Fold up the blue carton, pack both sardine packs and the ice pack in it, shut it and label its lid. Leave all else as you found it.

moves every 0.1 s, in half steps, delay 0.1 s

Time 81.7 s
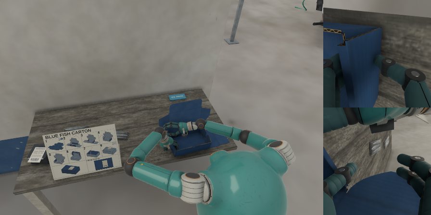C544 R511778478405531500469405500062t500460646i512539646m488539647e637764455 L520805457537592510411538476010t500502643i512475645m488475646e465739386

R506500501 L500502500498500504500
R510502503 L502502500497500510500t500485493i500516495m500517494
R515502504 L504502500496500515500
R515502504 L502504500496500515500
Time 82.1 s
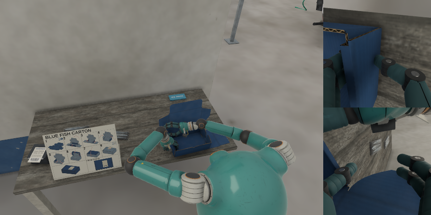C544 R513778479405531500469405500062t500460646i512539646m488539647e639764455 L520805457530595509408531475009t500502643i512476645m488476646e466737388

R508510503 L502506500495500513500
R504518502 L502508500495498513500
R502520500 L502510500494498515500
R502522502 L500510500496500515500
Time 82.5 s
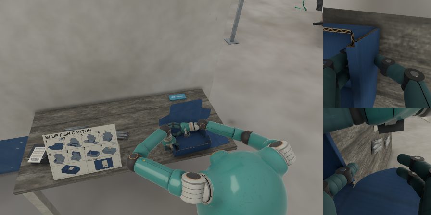C544 R514780479405530500470405500057t500464645i512539646m488539647e640765454 L520805457521598506406521474008t500502644i512476645m488477645e468736392

Rt500495500 L500510500497500508500e506494515
Rt500491501
Rt500488501 Lt500484491m500514496
R498510500t500486501 L498512498498500502500
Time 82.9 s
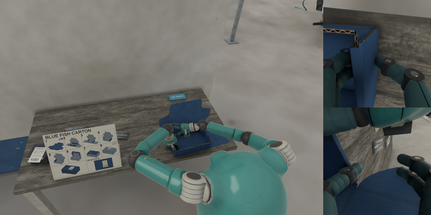C544 R514781479405530500470405500053t500468644i512539646m488539647e640766454 L520805458517598506405518474008t500502644i512477644m488477645e468735394

Rt500485501
Rt500483501
Rt500482501
Rt500481501 Lt500485492i500513497
R500518500t500480501 L498514498t500487493i500512497m500512497
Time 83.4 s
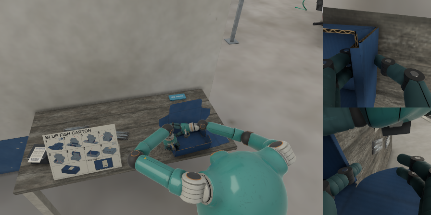C544 R514780479405530500470405500056t500466645i512539646m488539647e640766454 L520805458517598506405518474008t500502644i512477644m488477645e468735394

R500524500t500479501 L498518498i500511497
R500528500t500478501 L498520498t500488494m500511497
R500532502t500477500 L498522498t500489494
Rt500475500 L498524498t500486492i500510499m500511498
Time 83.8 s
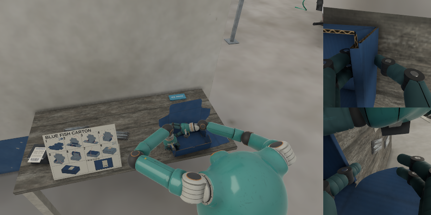C544 R514780479404530500470404499054t500467645i512539646m488539647e640766454 L520805458517598506405518474009t500502644i512476644m488477645e468735394

R498530500t500473500
R498530500t500471500 Li500510499
Rt500469500
Rt500467499
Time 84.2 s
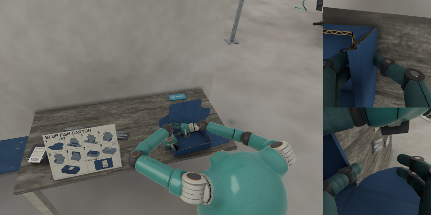C544 R514781479404530500470404499054t500467644i512539646m488539647e639766454 L520806457517598506405518474008t500501642i512475645m488475645e468735393

Rt500466499
Rt500464498
Rt500463498 L500518500t500490495i500509498m500510498
Rt500463497 L500516500t500496498i500504499m500504499
Rt500463497 L500512500t500501500i500499500m500499500
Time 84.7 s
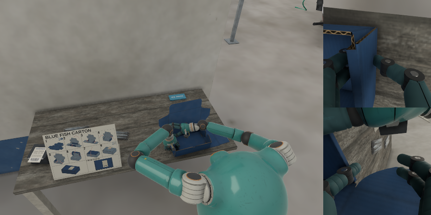C544 R514780479404529500471404499056t500466645i512539646m488539647e639766454 L520805457517598506405518474009t500501642i512474645m488475646e468735393

Rt500462497 L500508500t500502500i500498500m500498500
R500534502 L500502500t500503500i500497500m500498500
R500514502t500462496 L500498502t500504500i500497500m500497500
R498492500t500462496 Lt500519502i500490501m500490501
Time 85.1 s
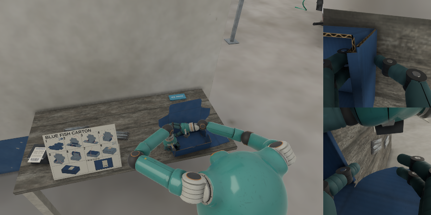C544 R514779479405530500470405500061t500460645i512539646m488539647e639766455 L520806457516599505405517474015t500504642i512471646m488472646e468735394

R498488500t500466495 Lt500526503i500487501m500487501
R504492502t500475495 Lt500525503i500490501m500490501
R508496501t500484496 Lt500516501i500497500m500497500
R506498499t500492498 Li500503500m500503500
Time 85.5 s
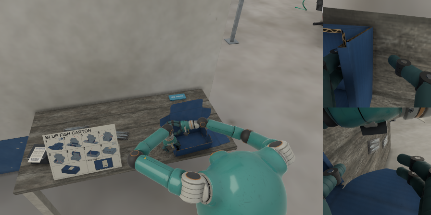C544 R514774479405530500470405499083t500438643i512539646m488539647e640764456 L520805457516599505405517474052t500531646i512461647m488461647e468735394

R502502500t500499500e504494502 Li500505500m500505500
R502504500t500505502e504494502 Li500506500m500506500
R502504500t500510502 Lt500501500i500506500m500506500
Rt500516502 Li500503500
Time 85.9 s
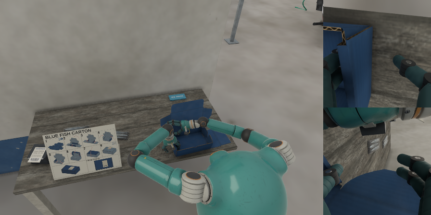C544 R514774479405531500469405500081t500441644i512539646m488539647e640763457 L520805458516599505405517474051t500534645i512466647m488466647e468735394

Rt500517501 Li500501500m500502500
Rt500514501
hold
R500508500t500504500 L500508498
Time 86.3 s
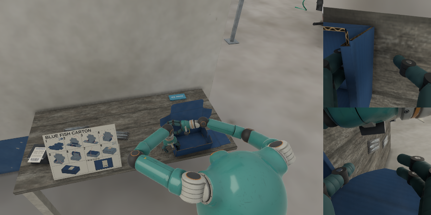C544 R514774479405531500469405500063t500458646i512539646m488539647e640763457 L520805458516599505405517474050t500534645i512467647m488467647e468735394

Lm500500499
hold
hold
R530496502501494488500t500507500i500493500m500493500 L506474501t500495500i500505500m500505500
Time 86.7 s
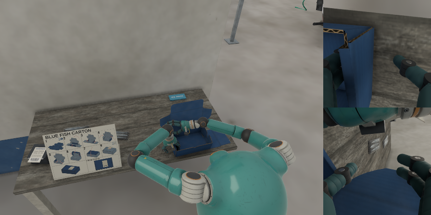C544 R514774479405531500469405500062t500460646i512539646m488539647e640763457 L520806457516599505405517474050t500534645i512467647m488467646e468735394

R561488505501486474500t500501500i500499500m500499500 L512444503m500504500
R582484509502484470500t500507499i500494499m500494499 L517430506i500505500m500504500
R588492510500484470500t500503500i500497500m500497500 L515436504t500497499i500503499m500502500
R596498511500488480500t500505500i500495500m500495500 L514436502498502498500t500491498i500507498m500507499
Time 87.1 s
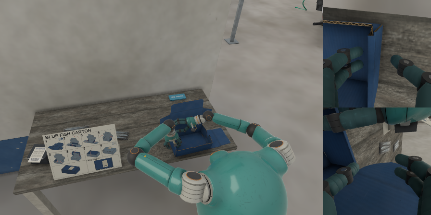C544 R533772481415551490449414493050t500466645i512533646m488533647e651753463 L523791458516599505405517474040t500529645i512472646m488471646e468729396

R600502512501492490500t500505500i500496500m500495500 L519438506498502500500t500498500i500502500m500501500
R604510512499496494500t500505500i500496500m500495500 L541464519499500506500t500501501i500499501
R606508514500496496500t500506499i500495500m500495499 L563488535495500513500t500504501m500498501
R604508514t500515496i500488498m500488497e584486476 L573502540494500517500e574490578
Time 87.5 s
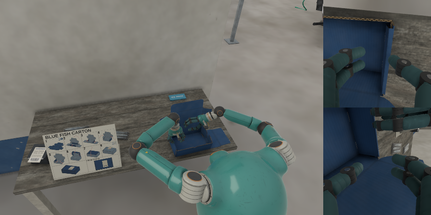C544 R553773483417555488446416492041t500471645i512529646m488528646e669750460 L531784462512599503404512474037t500527645i512473647m488473646e474725404

R604508514500498498500t500503500i500498500m500498500 L573504540496500517500e579488573
R604508514500498498500t500497501i500501501m500502501 L563520535498500514500
R604508512500496496500 L549538526497500510500
R604510514 L528560515499500506500
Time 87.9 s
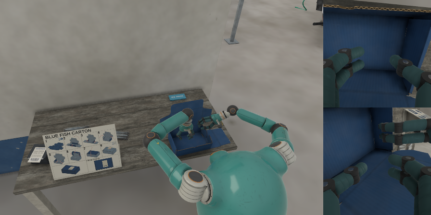C544 R576775486418556486445417490036t500473645i512526647m488526646e686747453 L544788470501600500403501474039t500529645i512472647m488472647e490725417

R602512514500498498500 L507576505
R601524516500498498500 L498586500
R597534519 L498578500
R593544523e530500468 L500558498
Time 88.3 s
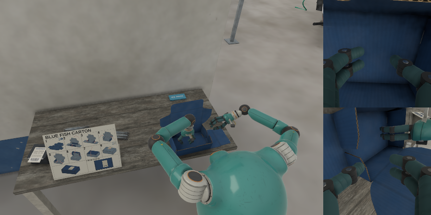C544 R598779490419557486444418490039t500472645i512527647m488527647e697745445 L545805470500600500403500474039t500529645i512472647m488472647e494734417

R589550524e523502473 L500532500500500500500
R587552524e516508478 L500520500
R587558522e510514483 L500522498
R583562522e503518488 L500518498
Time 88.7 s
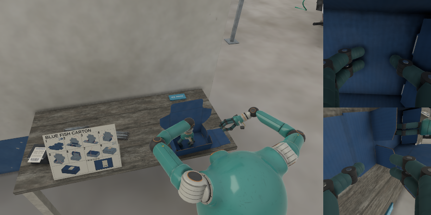C544 R618790495419557486444418489039t500471645i512527647m488528647e701747439 L546809471500600501403500474039t500529645i512473646m488473647e495736417

R573564520e495520493
R542542511e496514498
R513514505
Li500498501
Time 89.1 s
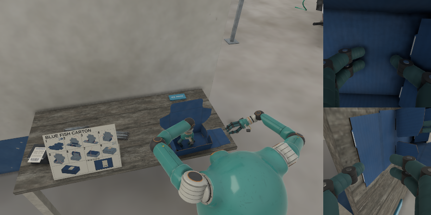C544 R628799497419557485444418489039t500471645i512527647m488528647e700750438 L546809471500600500403500474039t500529645i512473646m488473646e495736417

Lt500499501m500499500
Li500497501
Lm500498500
R498498504 Lm500498501
R499496506
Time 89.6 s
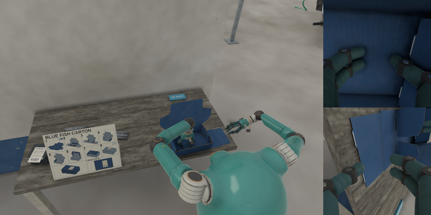C544 R628799498419557486444418489039t500471645i512527647m488528647e700750438 L545809471499600500403500474039t500529645i512473646m488472646e495736417

R498496504 Li500497502
Lt500500501
hold
hold
R490492503482508500500t500495500i500505500m500505500
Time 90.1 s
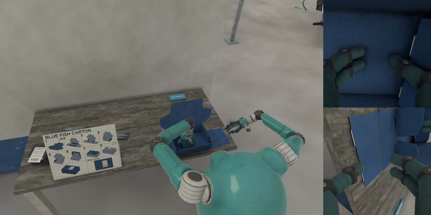C544 R628798498419557486444418489039t500471645i512527647m488528647e700750438 L546809471500600500403500474039t500529646i512473646m488472647e495736417

R480486504464516498500t500488500i500512500m500512500 Li500496502
R476482503457518497500t500489500m500511500
R476482503459518497500
R476484503460518499500
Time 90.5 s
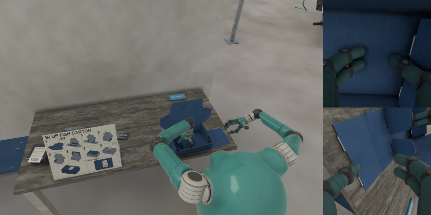C544 R624795498418554481443420516058t500461645i512537647m488537647e697749442 L546809471500600500403500474039t500529646i512473647m488472647e495736417

R476484503458520499500
R476482503457520497500 Li500495501
R478484503459518497500e492490515
R478484503460518499500
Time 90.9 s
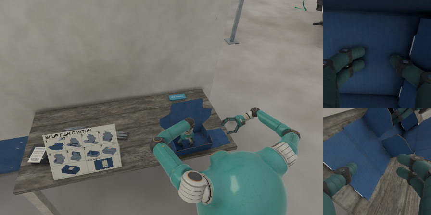C544 R618791498416548476447433552062t500460645i512539647m488539647e695748445 L546809471500600500403500474039t500529646i512473646m488472647e495736417

R478484503458520499500
R476484503457518497500
R478484503459518497500 Lt500501500
R478484503460520499500 Li500494502
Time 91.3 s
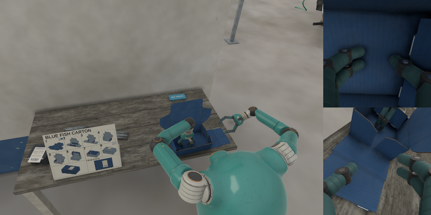C544 R614787498413543474454452574062t500460645i512539647m488539647e693747447 L545809471499600500403500474039t500529646i512473646m488472647e495736417

R476484501460520499500
R476484503459518497500
R478484503457518497500
R478484503458520499500e500492504
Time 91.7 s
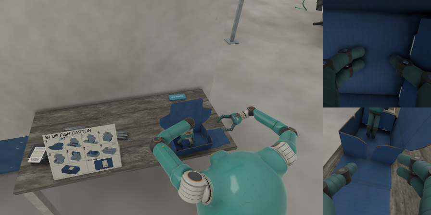C544 R609783498410536474465478591062t500460645i512539647m488539647e692747448 L546809471500600500403500474039t500529645i512473646m488472647e495736417

R476484501460520499500e500498500
R478484503459518497500e498510496 Li500493502
R478486501459518497500e497518492
R476486501460520499500e501516492
